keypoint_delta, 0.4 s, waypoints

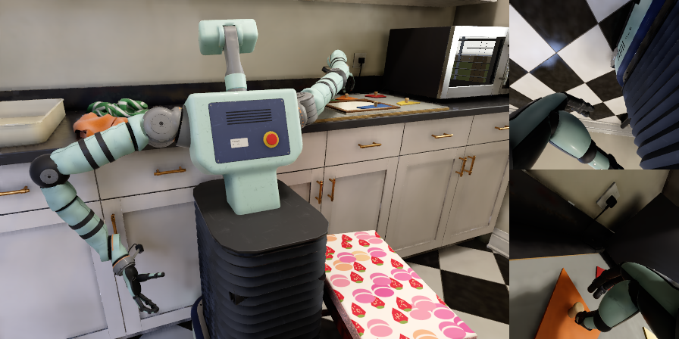R 482 231 1722, 15 98 15, 74 -21 64, 31, tips 12 17 105, 17 61 105, 3 61 106. L -281 679 748, 96 4 -27, 16 -87 46, 81, tips 13 10 103, 18 -89 104, 3 -89 105. Base. Camera 1201, 0 37 93, 100 0 0

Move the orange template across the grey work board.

R498502501507498501500500495t500503500i500498500m500498500 L500500500 B500500500
